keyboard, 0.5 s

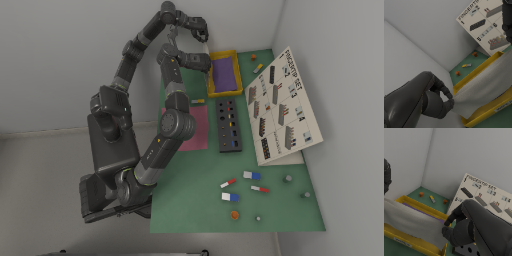R -31 663 649, 21 94 28, 98 -22 -1, 0, tips 16 40 122, 16 56 124, 7 45 63, -10 43 56, -22 42 51. L -35 663 841, 23 97 9, -97 23 0, 0, tips 17 -41 122, 17 -55 124, 7 -45 63, -10 -43 56, -22 -42 51. Base. Camera 846, -13 89 45, 99 14 0

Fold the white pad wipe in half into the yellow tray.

R> d62 f5 w5 e1 l2 L> d62 f5 w5 l2
